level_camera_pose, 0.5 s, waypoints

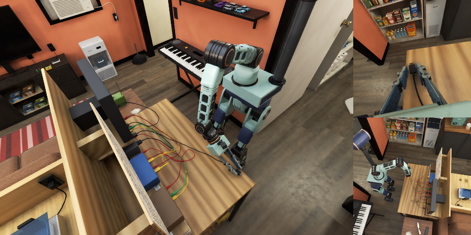R 210 861 387, 54 65 -54, -71 0 -70, 29. Base. Camera 889, -8 74 66, 99 11 0
R552715347554565446429500430029 B500500500

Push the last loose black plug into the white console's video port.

R552716347553565446429500430000
